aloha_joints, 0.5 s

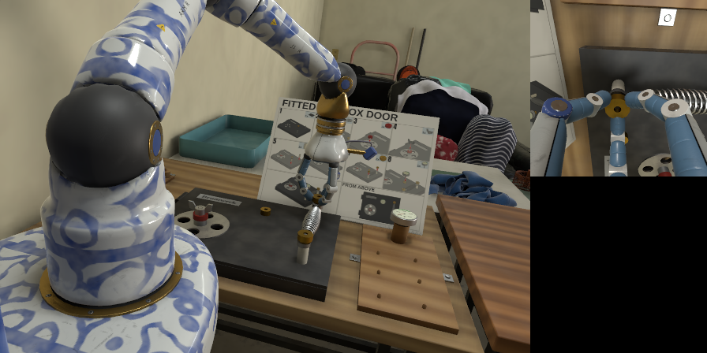R joints -13 52 -54 97 49 58 149, 512 -196 86, 1 0 -100, -89 46 0, 20, tips 0 -18 146, 14 9 145, -18 9 146. Torso joints 568. Camera -272 -256 414, 91 22 -35, 27 -96 9
[-0.232, 0.901, -0.945, 1.694, 0.855, 1.007, 2.596, 0.14, 0.000, -0.018, 0.146, 0.014, 0.009, 0.145, -0.018, 0.009, 0.146, 0.568]

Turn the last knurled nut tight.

[-0.234, 0.893, -0.942, 1.697, 0.847, 1.004, 2.572, 0.16, 0.000, -0.020, 0.146, 0.015, 0.009, 0.146, -0.019, 0.010, 0.146, 0.568]
